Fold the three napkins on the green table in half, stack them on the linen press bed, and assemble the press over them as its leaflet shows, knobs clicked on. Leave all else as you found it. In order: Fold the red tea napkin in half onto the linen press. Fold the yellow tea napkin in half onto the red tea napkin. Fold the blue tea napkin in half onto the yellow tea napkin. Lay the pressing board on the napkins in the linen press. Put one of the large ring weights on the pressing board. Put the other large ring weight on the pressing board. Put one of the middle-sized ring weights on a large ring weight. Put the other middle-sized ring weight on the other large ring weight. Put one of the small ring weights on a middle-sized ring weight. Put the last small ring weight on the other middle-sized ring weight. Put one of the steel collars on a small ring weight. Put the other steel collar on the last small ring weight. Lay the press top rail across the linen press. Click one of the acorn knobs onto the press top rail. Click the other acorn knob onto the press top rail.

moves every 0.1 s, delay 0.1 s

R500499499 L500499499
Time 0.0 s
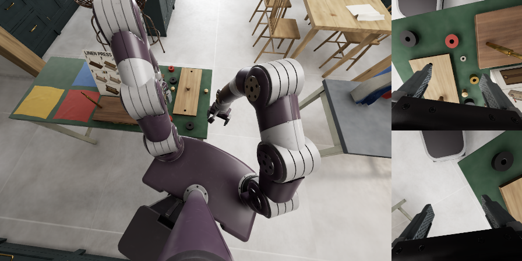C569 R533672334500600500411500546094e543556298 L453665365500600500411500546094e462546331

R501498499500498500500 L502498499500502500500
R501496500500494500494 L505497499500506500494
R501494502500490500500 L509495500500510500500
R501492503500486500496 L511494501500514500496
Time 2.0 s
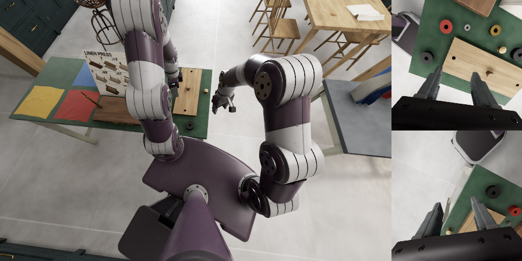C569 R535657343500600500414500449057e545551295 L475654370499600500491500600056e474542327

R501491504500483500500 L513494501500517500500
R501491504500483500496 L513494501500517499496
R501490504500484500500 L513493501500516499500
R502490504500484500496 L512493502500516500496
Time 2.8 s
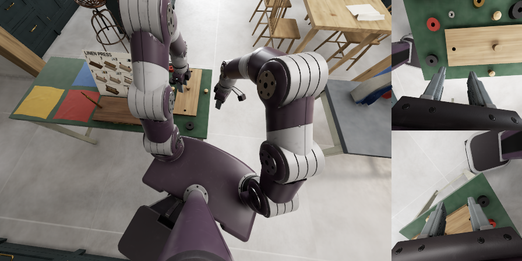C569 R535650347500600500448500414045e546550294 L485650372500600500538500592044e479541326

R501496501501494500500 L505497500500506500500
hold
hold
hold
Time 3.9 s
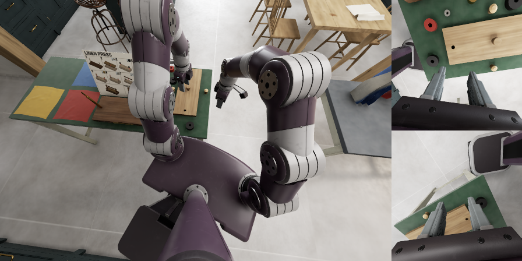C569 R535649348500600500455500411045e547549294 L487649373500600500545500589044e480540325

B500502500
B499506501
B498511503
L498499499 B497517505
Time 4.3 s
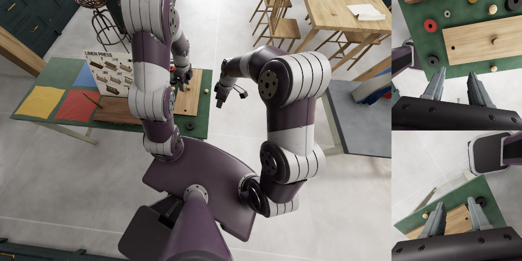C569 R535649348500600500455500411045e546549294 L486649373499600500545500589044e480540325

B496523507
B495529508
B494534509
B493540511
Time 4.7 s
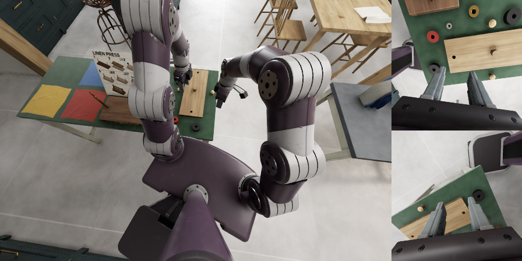C569 R535649348500600500455500411045e548549293 L486649373499600500545500589044e481540325

B492544512
B492549513
B491553514
B490557516
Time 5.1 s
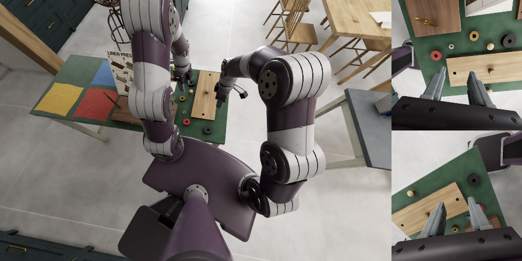C569 R535649348500600500455500411045e549549293 L486649373499600500545500589044e482540325

B489561517
B488565518
B488566518
B488569518
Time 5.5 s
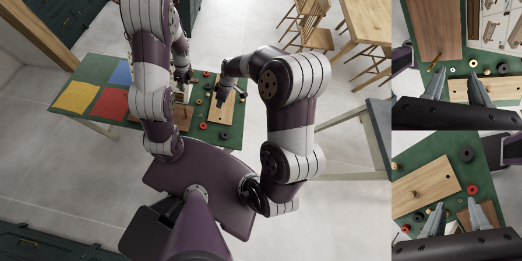C569 R535649348500600500455500411045e550549292 L486649373500600500545500589044e483540324

B488571519
B487571519
B486573520
B487573520
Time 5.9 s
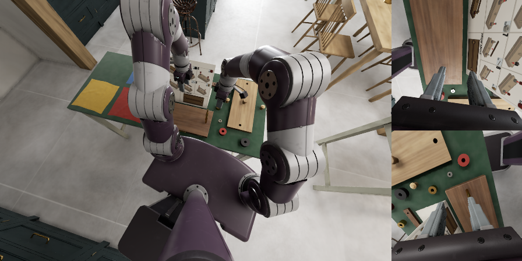C569 R535649348500600500455500411045e550549292 L486649373500600500545500589044e484540324

B487573520
B487572520
B487571520
B487571519
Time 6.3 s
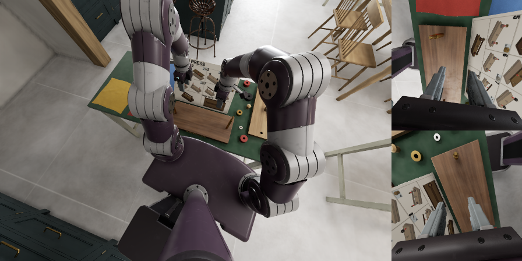C569 R536649348500600500455500411045e551549292 L486649373500600500545500589044e484540324

B487568518
B488567518
B489563517
B490560516
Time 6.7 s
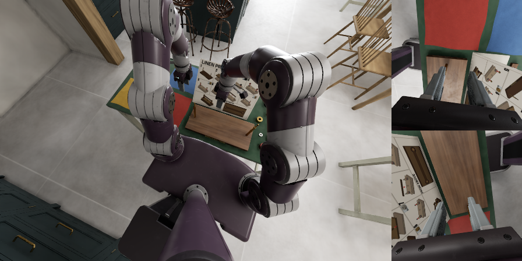C569 R536649348500600500455500411045e551549292 L487649373500600500545500589044e484540324

B490556515
B491552514
B491548513
B492544512
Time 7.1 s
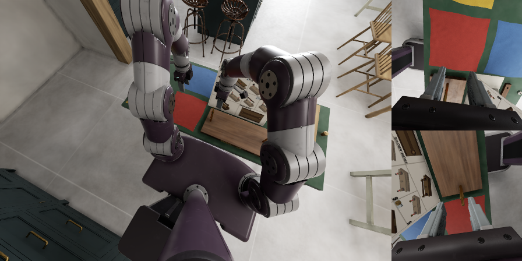C569 R536649348500600500455500411045e550549293 L487649372500600500545500589044e483540324

B493538511
B495532509
B496527507
B496522506
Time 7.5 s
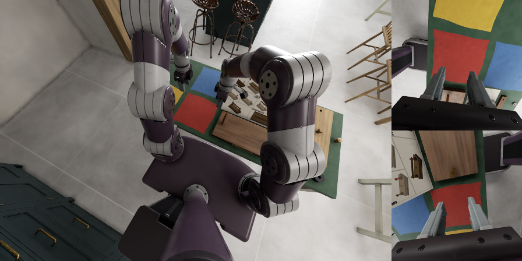C569 R536649348500600500455500411045e549549293 L487649373500600500545500589044e482540325

B497516505
B498510503
hold
hold
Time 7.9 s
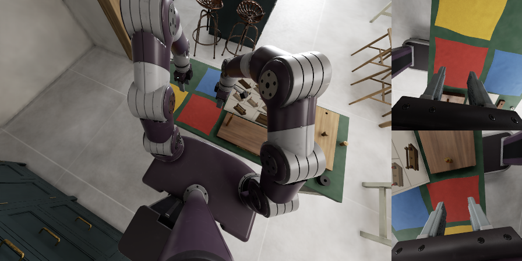C569 R536649348500600500455500411045e548549294 L487649372500600500545500589044e481540325

hold
hold
hold
hold
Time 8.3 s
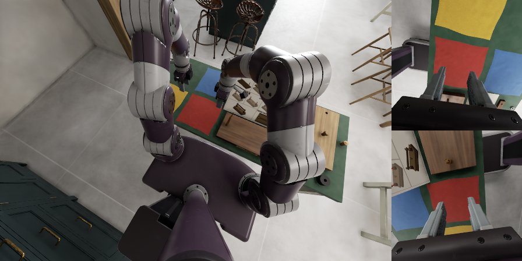C569 R535649348500600500455500411045e546549294 L486649373499600500545500589044e479540325

hold
hold
hold
R498508502 L502508500
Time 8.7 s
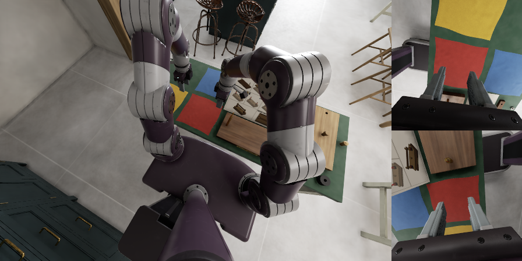C569 R536649348500600500455500411045e547549294 L486649373500600500545500589044e480540325

R495519507 L504519502
R493530512 L506530504
R492536516 L507536506
R492541516 L507540506
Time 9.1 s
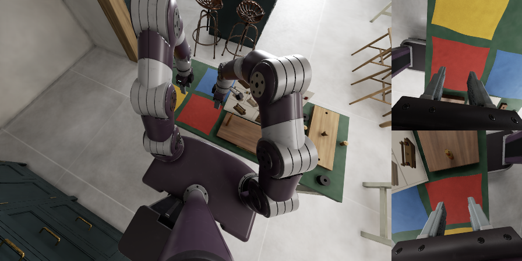C569 R533658352500600500454500411045e545555299 L488658374499600499545501589044e481544331

R493541513 L507540505
R494543509 L506542503
R496543506 L504543501
R498545503 L502545500
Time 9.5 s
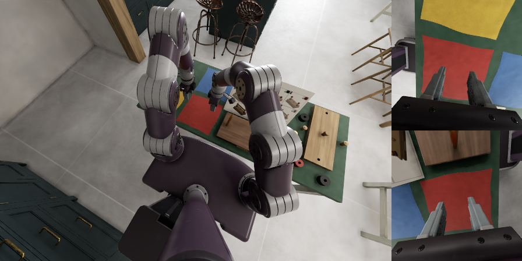C569 R530676357500600500455500411045e542568308 L491676376499600499545501589044e484556341

R500545501 L501545500
R501545499 L501544500
R501543498 L501543499
R501535498 L500534499
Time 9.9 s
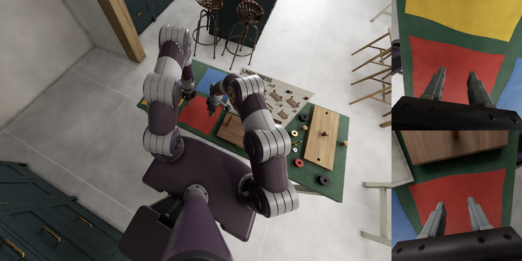C569 R530695358500600500455500411045e540583314 L491695377499600499545501589044e486571350

R500524499 L500524499
R500512499 L500511499
hold
hold
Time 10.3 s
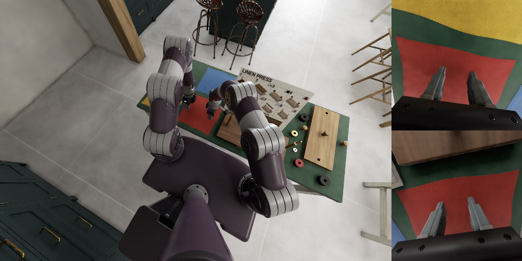C569 R530704358500600500455500411045e540592316 L491704377500600500545501589044e487580354

hold
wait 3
L500499500
R501498500
hold
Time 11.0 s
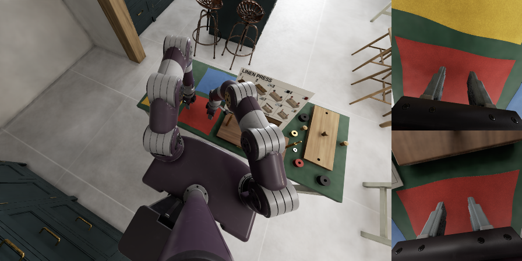C569 R530704358500600500455500411045e540592316 L491704377500600500545500589044e487580354

R500499499
hold
R500506498500499501500 L501506498
R500518497 L501518498501500499500
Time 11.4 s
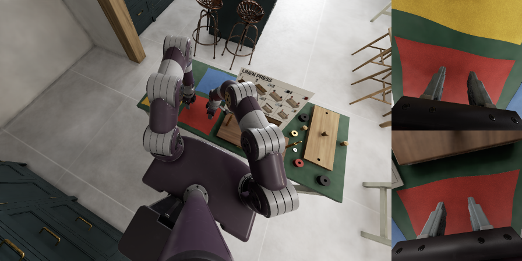C569 R530704358500600500455500411045e540592316 L491704377500600500545500589044e487580354

R500521497 L500521498
L500511499
R500501499500500500500
hold
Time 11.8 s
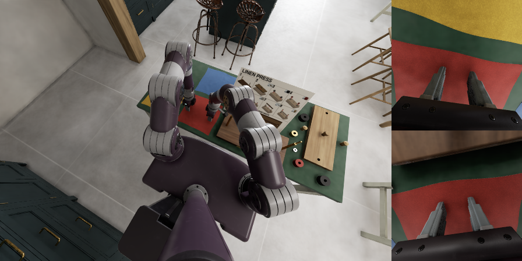C569 R530710358499600500455500411045e540598316 L491711377500600500545500589044e487586355

hold
hold
hold
R500501499 L500500499
R500502499 L500501498
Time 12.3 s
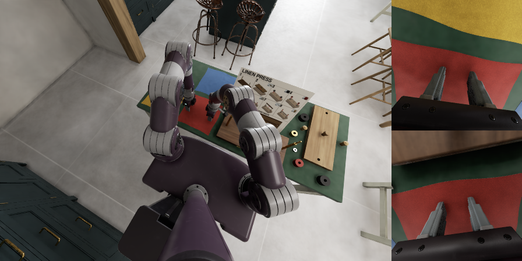C569 R530710358500600500455500411045e540598317 L491710377500600501545499589044e487586356

R501502498 L500502498
R501502498 L500502499
R501502498 L501502499
R500502499 L501501499
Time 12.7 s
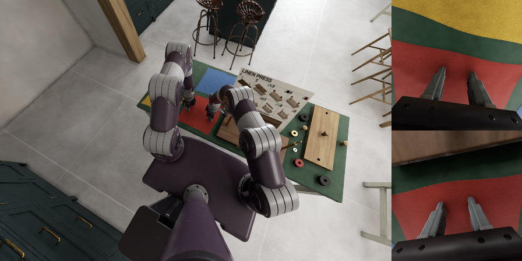C569 R530711358500600500455500411045e540599317 L491712377500600501545499589044e487587356

R500502499 L500501499
R500503499 L500502499
L500502499
R500502499500500500494 L501502500500500500495
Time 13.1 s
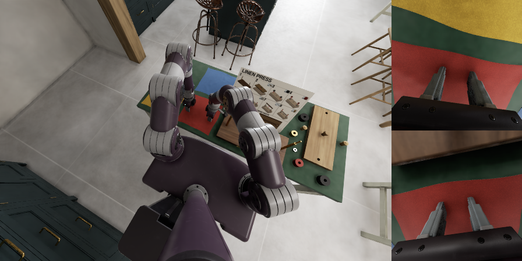C569 R530712358500600500455500411044e540599317 L491713377500600501545499589044e487588357

L501502500
hold
hold
R500502499500500500495 L500502500501499500494
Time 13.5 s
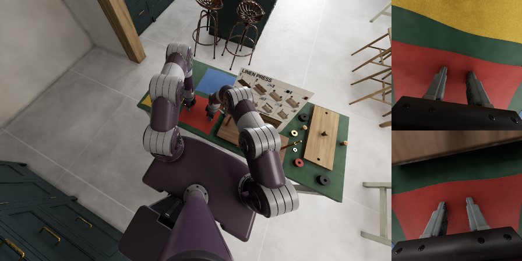C569 R530712359500600500455500411039e539600317 L491713377500600500545500589039e487589357

hold
R500501499500500500495 L501501500501500500494
hold
R501502499500500500494 L501501500500500500495
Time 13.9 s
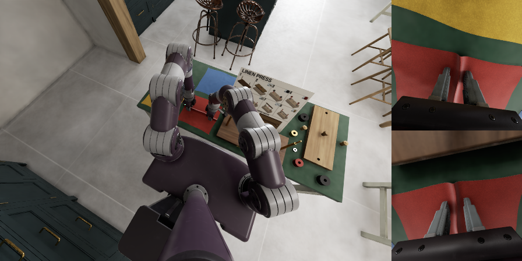C569 R530712359500600500455500411029e539600317 L491713377500600500545500589028e487588357

hold
R501502498500500500495 L500502500501500500495
hold
R500502498500500500495 L500501499500500500495
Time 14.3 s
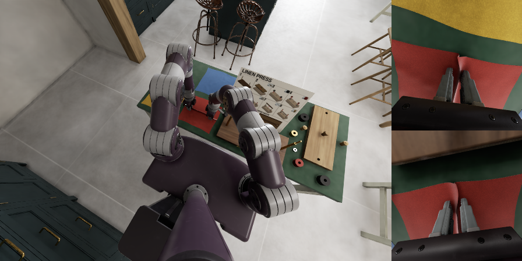C569 R530712358500600500455500411019e540599317 L491713377500600500545500589019e488588357

hold
R501502499499500500495 L501501500501500500495
hold
R501502498500500500497 L500502499500500500497
